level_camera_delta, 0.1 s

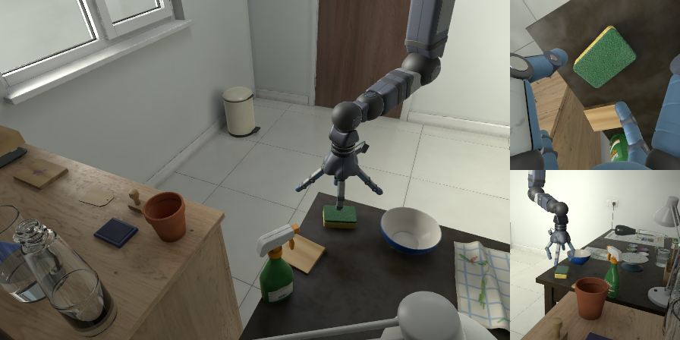R 189 642 683, 0 100 0, -14 0 -99, 86, tips 0 -52 147, 113 0 131, 0 51 147, -113 0 131. Base. Camera 745, -5 62 79, 100 8 0

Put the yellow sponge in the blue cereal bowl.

R500501499500500500501t500500500i503500498m500501500r497500498 B500500500
